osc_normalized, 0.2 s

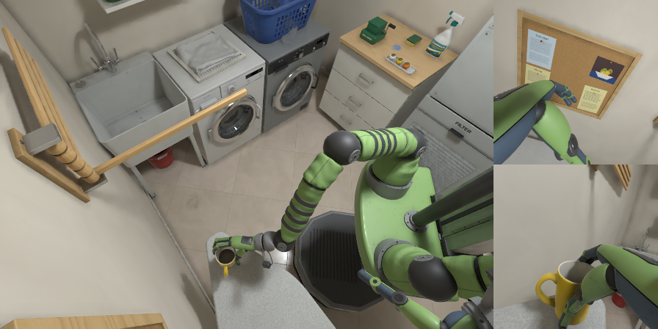R 684 235 974, 45 33 -83, 89 -24 39, 87, tips 15 -9 143, 24 94 143, 6 90 144. L 407 380 1541, 73 -23 -64, -36 -93 -9, 118, tips 15 27 141, 23 -110 144, 6 -110 144. Camera 570 398 2012, 9 -49 -87, -99 -15 -1

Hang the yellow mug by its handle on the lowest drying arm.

[-0.016, -0.030, 0.028, -0.003, 0.003, 0.014, -0.22, 0.007, 0.006, 0.001, 0.000, 0.000, 0.000, 0.000, -0.003, -0.007, 0.000, 0.000, 0.000, 0.000, 0.000, 0.000, -1.00, 0.000, 0.000, 0.000, 0.000, 0.000, 0.000, 0.000, 0.000, 0.000]
